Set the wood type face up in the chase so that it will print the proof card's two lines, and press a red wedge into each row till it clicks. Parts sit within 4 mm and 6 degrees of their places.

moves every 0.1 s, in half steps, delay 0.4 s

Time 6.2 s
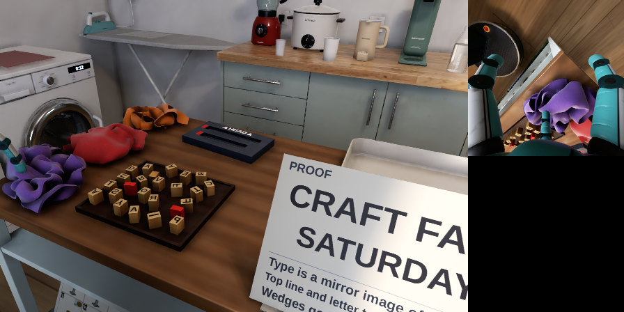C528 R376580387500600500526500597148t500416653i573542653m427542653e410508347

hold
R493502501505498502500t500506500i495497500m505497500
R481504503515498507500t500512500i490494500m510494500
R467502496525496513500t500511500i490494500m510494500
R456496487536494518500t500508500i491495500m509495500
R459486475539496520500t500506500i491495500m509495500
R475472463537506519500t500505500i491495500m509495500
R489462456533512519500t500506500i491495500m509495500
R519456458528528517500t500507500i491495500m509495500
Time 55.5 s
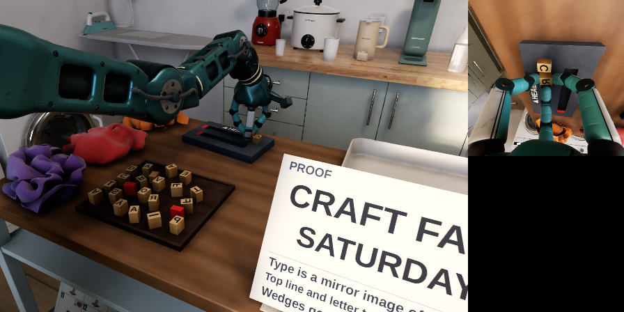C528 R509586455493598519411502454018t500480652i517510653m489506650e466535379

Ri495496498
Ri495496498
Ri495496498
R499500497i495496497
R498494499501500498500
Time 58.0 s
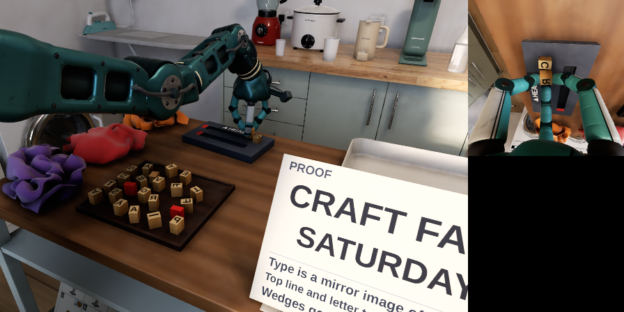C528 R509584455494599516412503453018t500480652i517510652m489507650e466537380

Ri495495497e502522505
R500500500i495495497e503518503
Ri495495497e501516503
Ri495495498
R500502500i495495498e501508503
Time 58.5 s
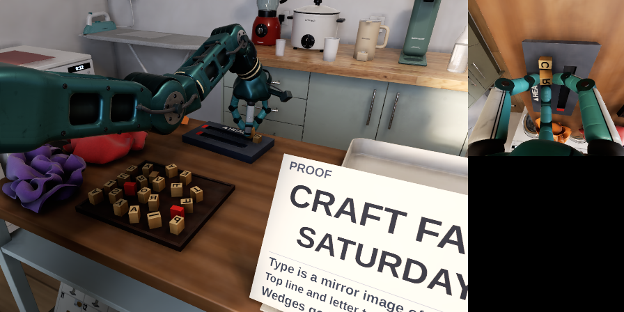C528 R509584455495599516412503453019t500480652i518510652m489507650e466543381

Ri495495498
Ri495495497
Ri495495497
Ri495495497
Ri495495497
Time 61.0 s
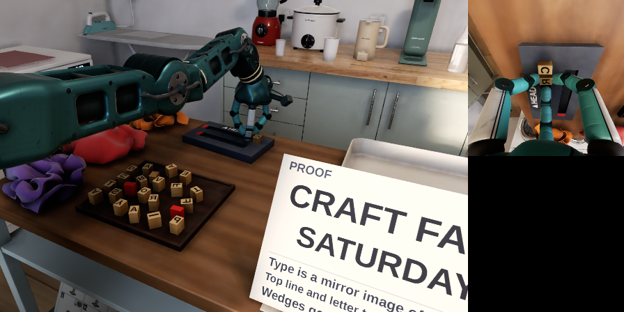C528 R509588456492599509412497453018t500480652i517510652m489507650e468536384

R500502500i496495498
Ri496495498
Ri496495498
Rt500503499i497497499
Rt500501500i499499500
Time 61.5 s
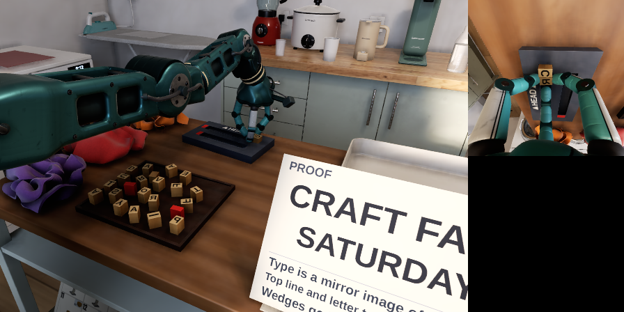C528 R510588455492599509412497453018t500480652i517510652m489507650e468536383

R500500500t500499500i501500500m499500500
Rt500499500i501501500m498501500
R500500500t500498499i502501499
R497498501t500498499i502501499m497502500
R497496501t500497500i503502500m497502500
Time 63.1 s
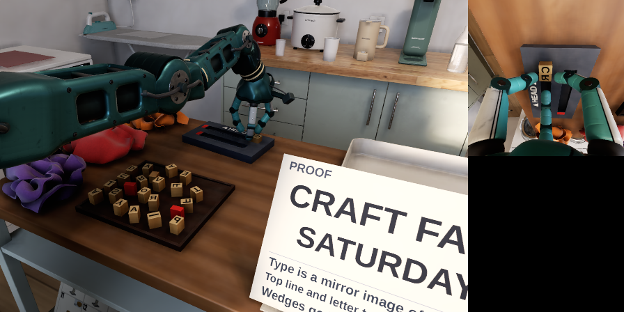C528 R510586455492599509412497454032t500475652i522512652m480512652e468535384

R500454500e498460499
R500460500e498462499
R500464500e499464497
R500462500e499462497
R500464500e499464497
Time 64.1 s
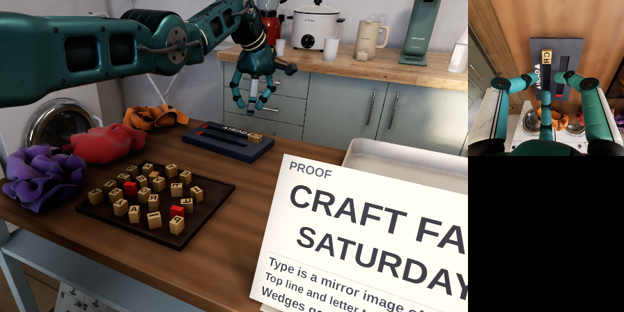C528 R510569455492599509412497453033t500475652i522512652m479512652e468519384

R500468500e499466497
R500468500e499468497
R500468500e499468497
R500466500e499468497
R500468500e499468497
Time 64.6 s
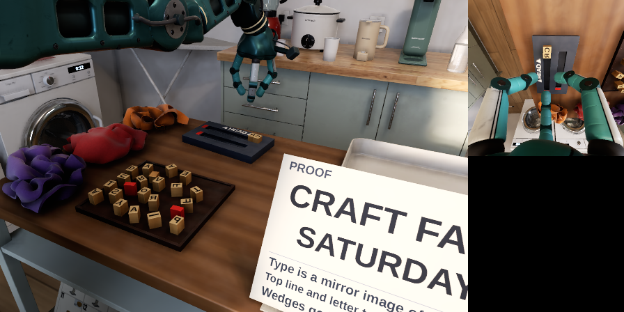C528 R510559455492599509412497453033t500475652i522512652m479512652e468510384

R500468500e499468497
R500472500e499470497
R500470500e499468497
R500468500e499466497
R500468500e499466497
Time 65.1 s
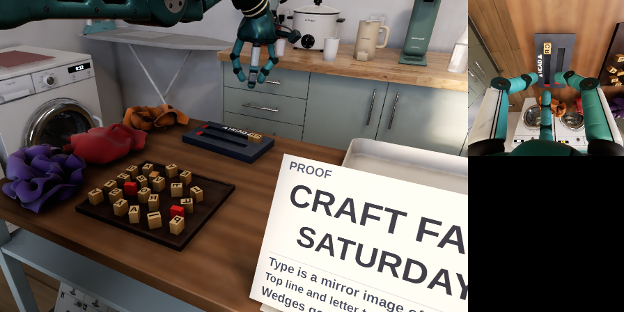C528 R510552455492599509412497453033t500475652i522512652m479512652e468502384

R500478500e499472497
Re499484497
hold
R500500500
hold
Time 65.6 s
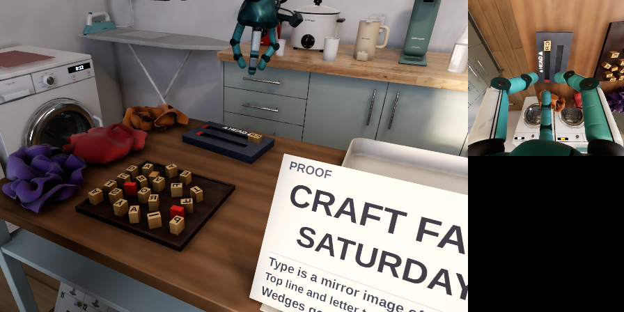C528 R510543455492599509412497453033t500475652i522512652m479512652e468493384

hold
R498500495
R492502488500498500500
R482508472502496501500
R472514459503492503500
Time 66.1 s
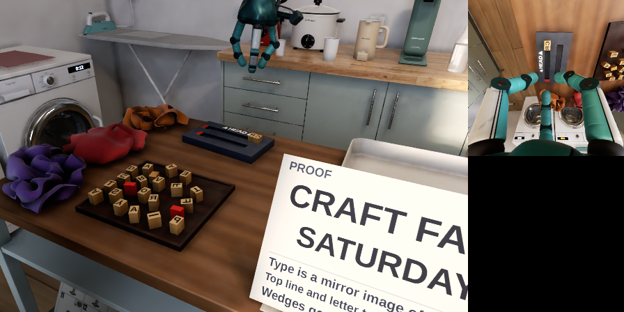C528 R510542455492599509411497454033t500475652i522512652m479512652e468491384

R463522442503490503500
R457526430503488503500
R448532420504488506500
R440536409503486508500
R435542401503482508500
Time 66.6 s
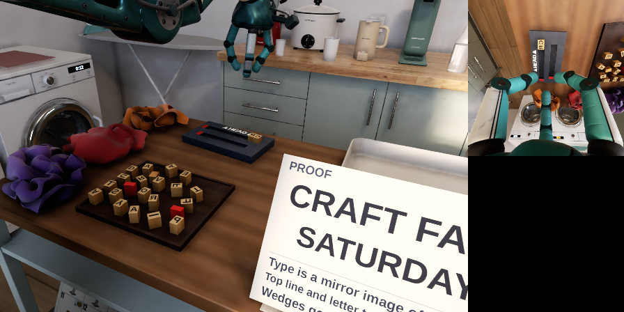C528 R506544449491599510413498450033t500475652i522513652m479512652e467507380

R433544395503482508500
R432546393503482508500
R432546393503482508500
R432546397502482510500
R432546397502482510500
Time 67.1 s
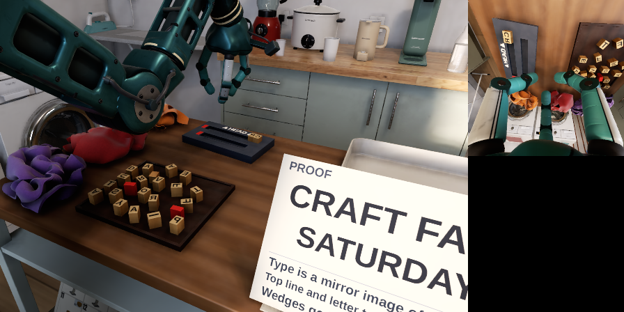C528 R491553426486598514421497439033t500475652i522513652m479512652e461535365

R433548395502482510500
R432548397502482510500
R437546401502482510500
R442542410503484508500
R450538425501488507500
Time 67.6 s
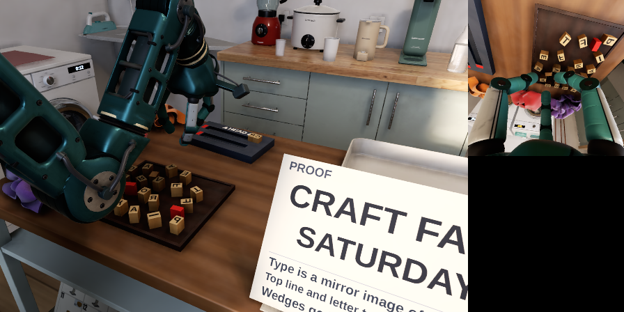C528 R473565398478596515431495427033t500475652i522513652m479512652e450555342

R464530444500490504500
R478524466500494504500
R491516485
R497510497499498502500
R500506500
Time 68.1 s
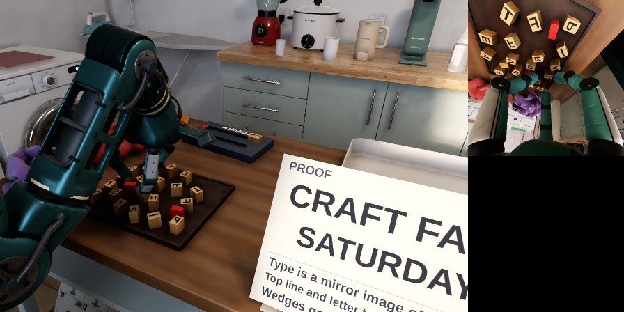C528 R459574377471595514441494419033t500475652i522513652m479512652e435564317

R500504500
hold
hold
R498506504495498511500
R497514507492498523500
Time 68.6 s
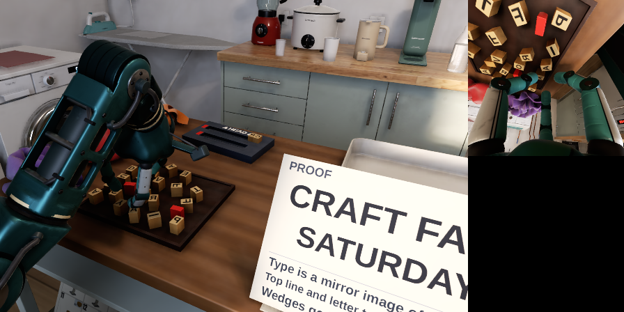C528 R456578372468594513444493417033t500475652i522513652m479512652e431565312

R497520507490496528500
R495522506490496528500
R496526505493498521500
R497530501
R498528499499500502500
R500522500
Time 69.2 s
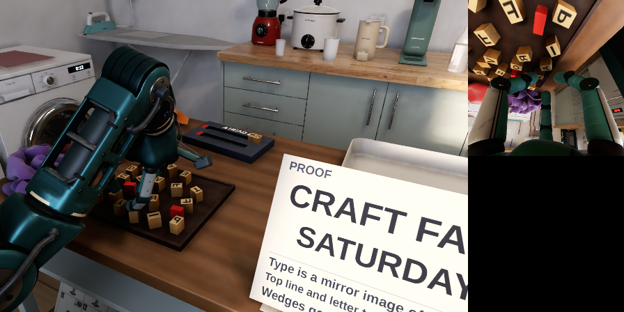C528 R454581373456589508447481417033t500475652i522513652m479512652e434565315

R500516500500500500500
R500510500
hold
R500502500
hold
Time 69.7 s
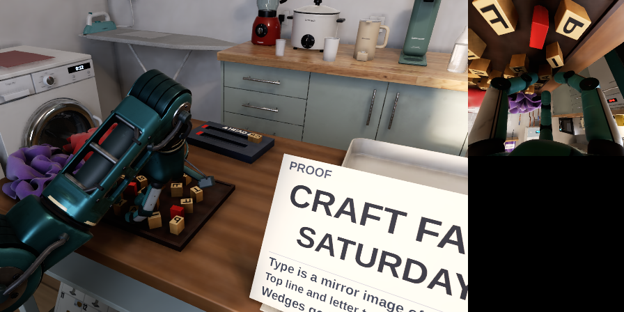C528 R454587373447585504451474417033t500475652i522513652m479512652e435565315

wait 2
Rt500503500i498499500m502499500
Rt500505500i496498500m504498500
Ri496498500
Rt500505500i496497500m504498500
Rt500501500i499500500m501499500
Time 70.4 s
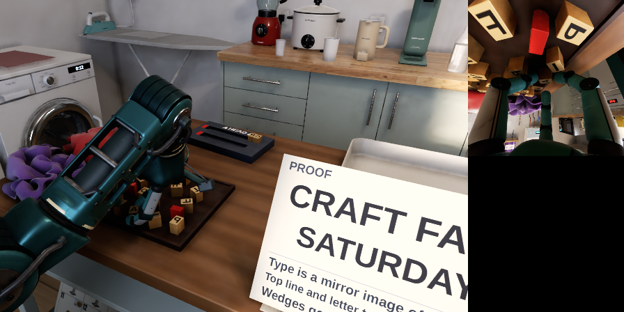C528 R454589373447585504451474417033t500475652i522513652m479512652e434565314

Rt500503498i495497497m503498498
Rt500504497i493496496m504497497
R500494500t500506498i493496497m505497498
R500486500
R500470500
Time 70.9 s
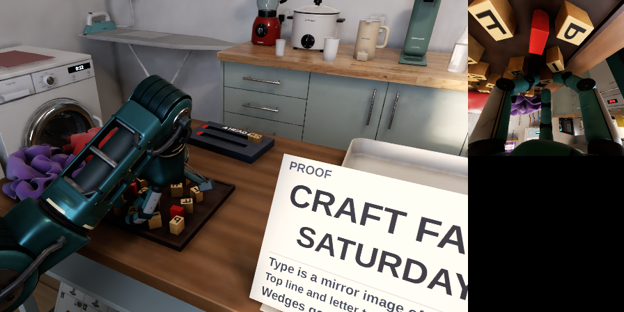C528 R454589373447585504451474417024t500480653i519511653m483510652e434565314

R503454503
R513442519502504501500
R526438540502508501500
R544440568504514500500
R558444592506520501500
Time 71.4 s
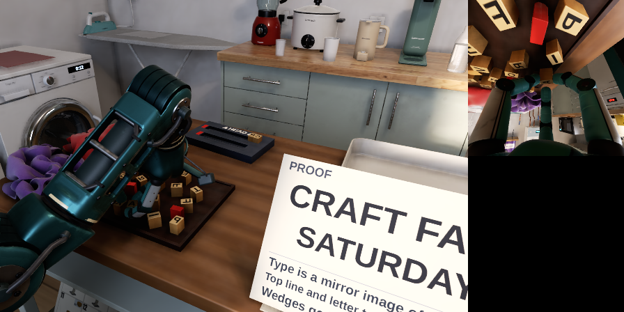C528 R454584373448585504450474417019t500481652i518510652m488507650e435565315

R566446602506522501500
R565446604507522499500
R566446602508522497500
R566448602508524497500
R567448605508524497500
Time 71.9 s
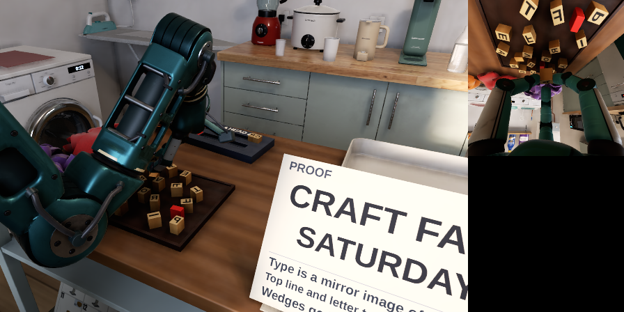C528 R464569390448585514441476423019t500481652i518510652m488507650e448560330

R567448605508524497500
R567448605508524497500
R567450605508524497500
R567452605509524495500
R564452601507522494500
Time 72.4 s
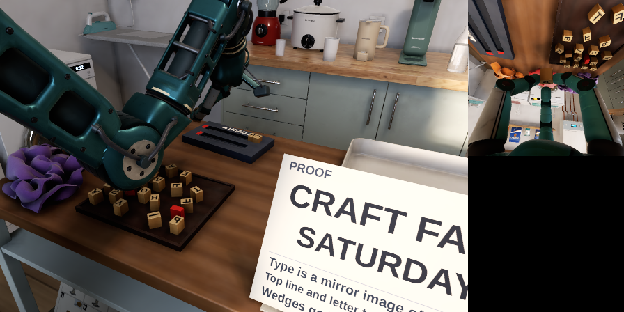C528 R482554417454584528426481435019t500481652i518510652m488507650e462547349

R558458592507520494500
R552466580506520496500
R539478559506516496500
R526486540503510497500
R514496522
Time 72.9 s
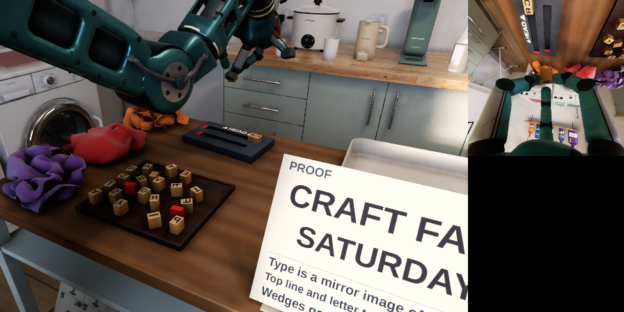C528 R499541445462583541415486450019t500481652i518510652m488507650e471527365

hold
R500502500501502498500
hold
hold
hold
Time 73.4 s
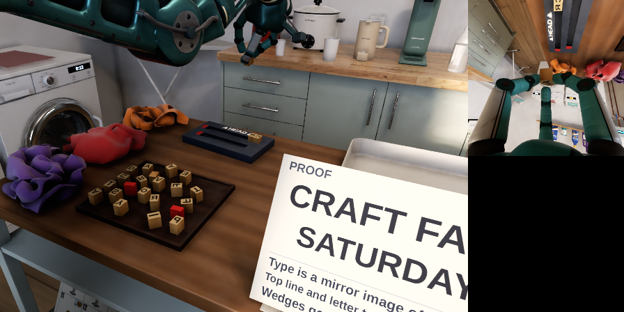C528 R507536457467582547410489457019t500481652i518510652m488507650e474513373

R500506500
R502518501e501518498
R500532500e500532500
R500542500e500542500
R500548500e499546497
R500556500e499550497
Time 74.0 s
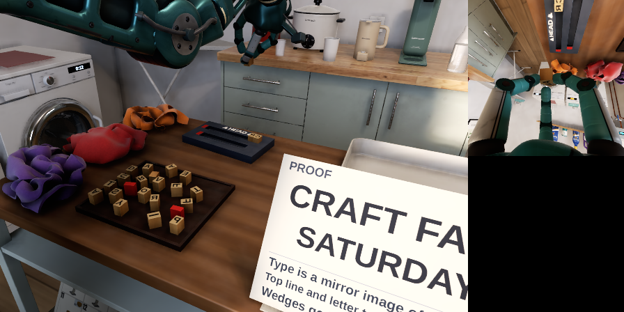C528 R507537457468582547410489458019t500481652i518510652m488507650e474514373

R500552500e499550497
R500550500e499550497
R500546500e500548500
R500548500e500548500
R500546500e500546500
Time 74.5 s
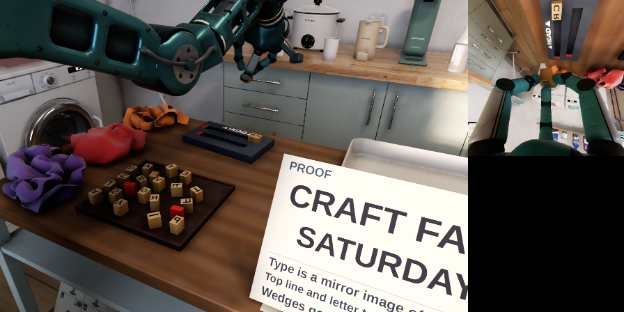C528 R507548457468582547410489458019t500481652i518510652m488507650e474525372

R500544500e500546500
R500544500e500546500
R500546500e500548500
R500548500e501548498
R500548500e499548497
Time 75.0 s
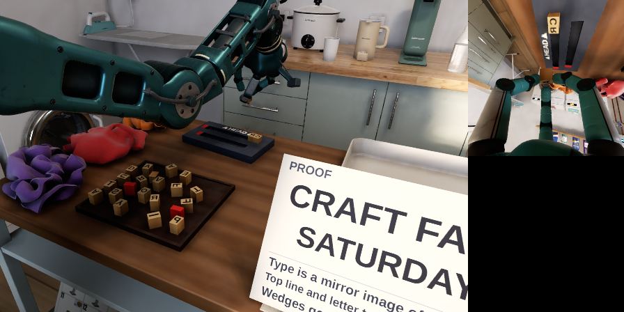C528 R507560457468582547410489458019t500481652i518510652m488507650e474537372

R500546500e500546500
R500540500e500544500
R500532500e502538501
R500518500e500524500
hold
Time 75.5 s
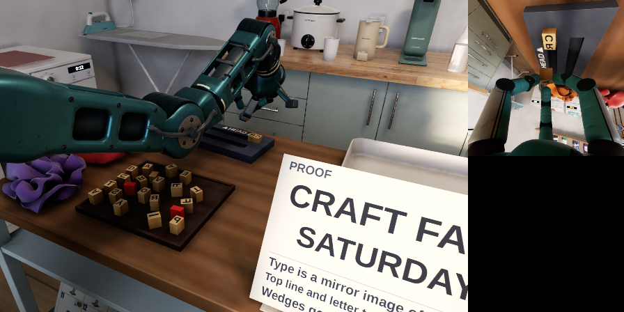C528 R507573457468582547410489458019t500481652i518510652m488507650e474550372

hold
hold
hold
hold
R503510499502504501500
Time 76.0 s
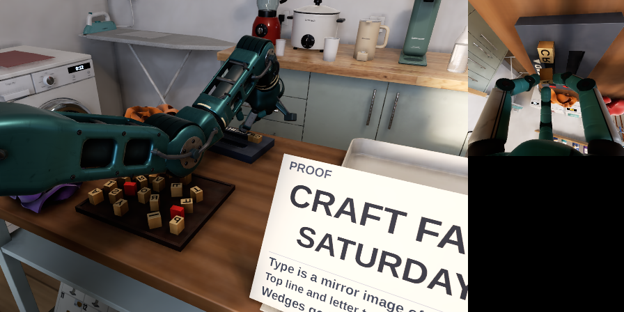C528 R507580457468582547410489458019t500481652i518510652m488507650e474557373

R503518499505506502500
R503524499
R500526500
R500520500
R498512499
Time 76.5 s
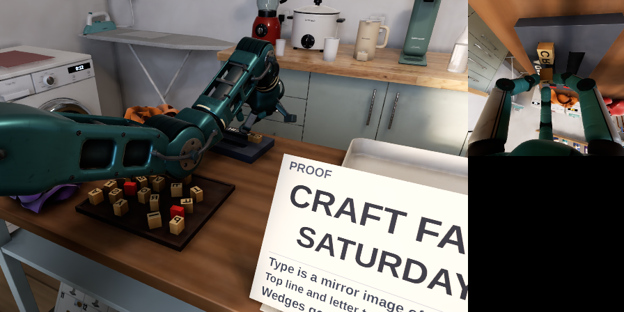C528 R507581457469582549409489460019t500481652i518510652m488507650e474558372

R497506497
R496504494
R500504500490500507500
R504504506480500511500
R506506507479500513500
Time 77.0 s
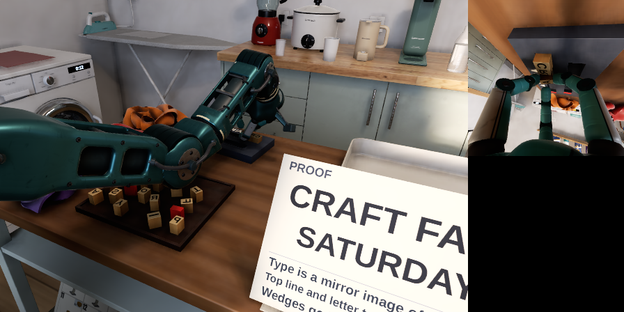C528 R507586457469581550409489460019t500481652i518510652m488507650e473561371

R507508503482500512500
R509506500488500508500
R507502499494500504500
hold
hold
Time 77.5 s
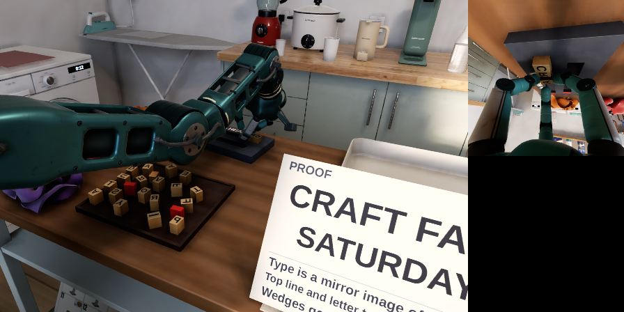C528 R508587457463583541410478462019t500481652i518510652m488507650e475552374

hold
Rt500502499i497499499
R500500500t500499500i499500500
Ri501500500m499501500
R500500500t500498500i501501500m498501500
R500498500t500498500i502501500m497502500
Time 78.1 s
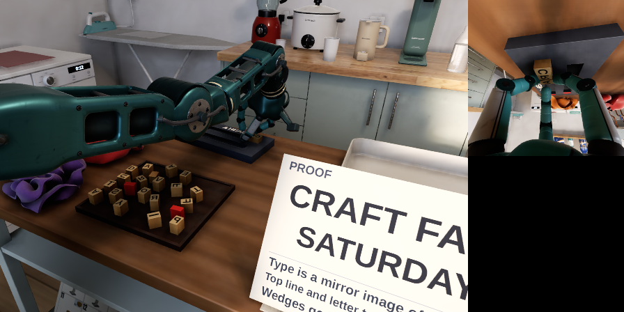C528 R508587457460584537411474463019t500481652i518510652m488507650e477543376

R499496502t500497500i502501500
R499492502i503501500m497502501
R497488501t500498500i501500500m496502502
R498490499m495503502
R500496500m495503502
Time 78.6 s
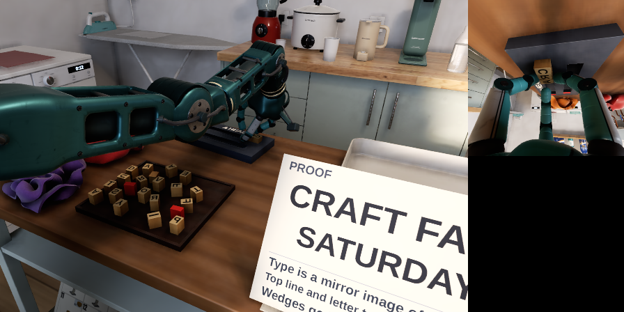C528 R509587457460584537411474463024t500478653i520512653m486508650e477543376

hold
hold
hold
R500494500
R500482500e500482500
